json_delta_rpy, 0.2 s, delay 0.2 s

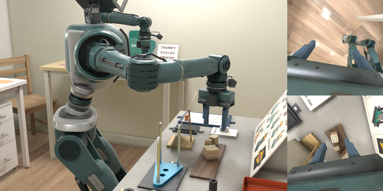R 432 -353 86, 0 1 -100, 76 -65 0, 53. L 263 403 185, 0 0 -100, 0 -100 0, 110. Base. Camera 102 -1405 473, 8 96 -25, 100 -8 0

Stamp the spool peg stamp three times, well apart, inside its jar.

{"right": {"position": {"x": 0.2, "y": 0.3, "z": -8.2}, "rotation": {"roll": 0.0, "pitch": 0.0, "yaw": -0.6}, "grip": 0.33}}
